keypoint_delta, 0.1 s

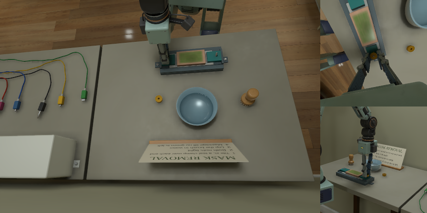R -56 535 371, 0 100 1, -4 1 -100, 24. Base. Camera 594, -13 94 32, 99 14 0

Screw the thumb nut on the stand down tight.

R501500500514500487482500512 B500500500
